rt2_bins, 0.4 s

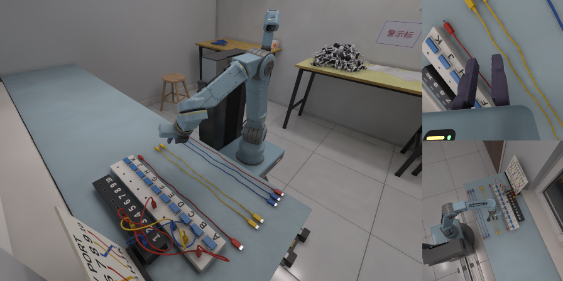R -23 -449 108, -52 -4 -85, 39 88 -28, 19. Base. Camera 478 -782 555, -55 58 -60, 72 70 2

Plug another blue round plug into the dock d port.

0 103 163 113 164 159 164 188 128 128 128
